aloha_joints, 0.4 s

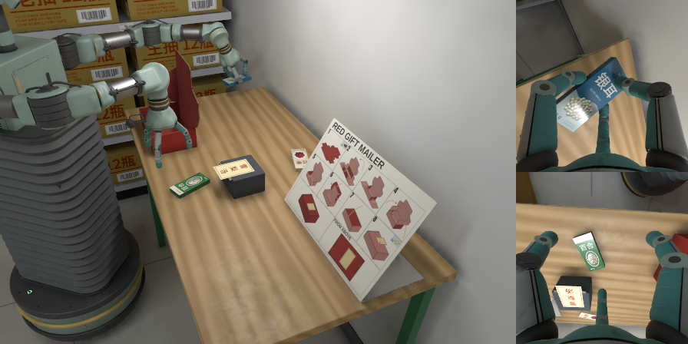R joints 100 12 -96 77 -115 108 108, 553 -26 138, 1 -2 -100, -21 98 -2, 136, tips 0 -76 147, 66 38 147, -65 38 147. L joints 88 66 -88 53 -130 81 17, 549 716 90, 28 34 -90, 58 69 44, 52, tips 0 29 145, 33 -15 146, -33 -14 146. Torso joints 312. Base. Camera 1135 -990 828, -23 78 -58, 96 28 0
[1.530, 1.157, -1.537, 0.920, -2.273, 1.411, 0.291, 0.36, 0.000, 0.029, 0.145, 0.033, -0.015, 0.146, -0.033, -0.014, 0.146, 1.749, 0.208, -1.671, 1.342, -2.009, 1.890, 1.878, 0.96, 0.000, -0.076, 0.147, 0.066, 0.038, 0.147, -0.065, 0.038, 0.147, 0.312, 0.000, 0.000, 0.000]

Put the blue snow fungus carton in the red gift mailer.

[1.531, 1.158, -1.537, 0.919, -2.273, 1.411, 0.290, 0.26, 0.000, 0.029, 0.145, 0.022, -0.013, 0.144, -0.022, -0.013, 0.144, 1.749, 0.208, -1.671, 1.342, -2.009, 1.890, 1.879, 0.96, 0.000, -0.076, 0.147, 0.066, 0.038, 0.147, -0.066, 0.038, 0.146, 0.312, 0.003, -0.015, 0.021]
